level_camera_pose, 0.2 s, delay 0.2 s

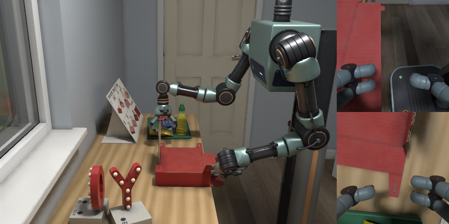R -20 647 1566, 2 99 -17, -98 -1 -21, 46, tips 0 -32 129, 12 31 131, -12 31 130. L 249 720 1273, 9 65 75, 99 0 -13, 44, tips 0 31 129, 12 -30 130, -12 -30 131. Base. Camera 1485, 0 32 95, 100 -1 0
R495662641502599483402499479046t500500500i500500500m500500500 L562680568509565575599500487044t500500500i500500500m500500500 B500500500

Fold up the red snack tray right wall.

R496672645502600494403500475046m500501500 L562681568509566575599500487043i500501501m500500499
